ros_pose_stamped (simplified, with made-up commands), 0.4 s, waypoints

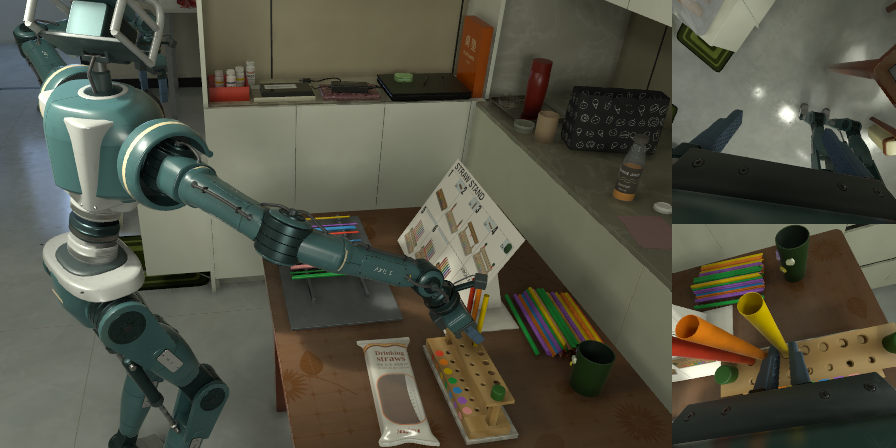R 454 -731 894, 56 -32 -77, -50 -87 1, 14. L 353 441 1096, 0 0 -100, 0 -100 0, 110. Base. Camera -463 -1267 1766, 58 63 -52, 75 -66 4
right_pose: {position: {x: 0.4541, y: -0.7307, z: 0.8939}, orientation: {x: 0.909, y: -0.239, z: 0.329, w: 0.091}}
right_gripper: {position: 0.0139}
left_pose: {position: {x: 0.3529, y: 0.4405, z: 1.0959}, orientation: {x: 1.000, y: 0.000, z: 0.000, w: 0.000}}
left_gripper: {position: 0.1100}
base: {forward: 0.0000, left: 0.0000, turn_left: 0.000}

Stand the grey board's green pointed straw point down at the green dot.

right_pose: {position: {x: 0.4163, y: -0.6836, z: 0.8987}, orientation: {x: 0.923, y: -0.170, z: 0.322, w: 0.122}}
base: {forward: -0.0001, left: -0.0001, turn_left: 0.000}
